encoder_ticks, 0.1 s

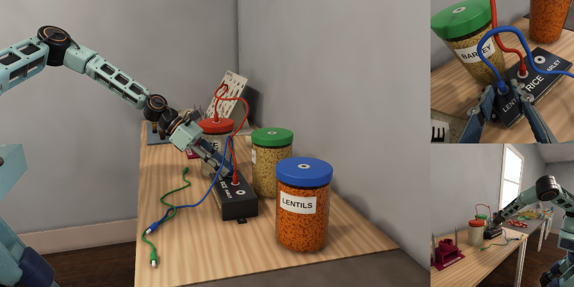R joints -67 70 -56 101 18 7 59, 663 120 87, 68 -38 -63, -48 -87 1, 37. Torso joints 382. Base. Camera 456 -828 487, 18 93 -32, 98 -20 -4
1290,2847,1415,3193,2249,2122,2723,37,382,0,0,2048

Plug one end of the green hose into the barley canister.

1288,2793,1432,3212,2209,2156,2672,40,382,0,0,2048
